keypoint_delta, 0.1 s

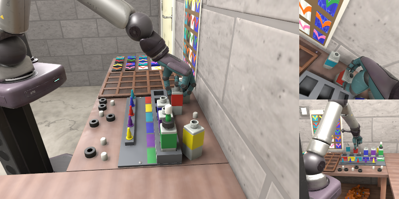R 81 294 602, 0 100 -1, 100 0 -4, 31, tips 15 23 124, 23 68 125, 6 68 125, -9 40 60, -21 40 54. Base. Camera 370, -2 47 88, 100 4 0

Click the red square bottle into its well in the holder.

R500492500515500499485500500t502520495i499490497m500491497r500501497l500500498
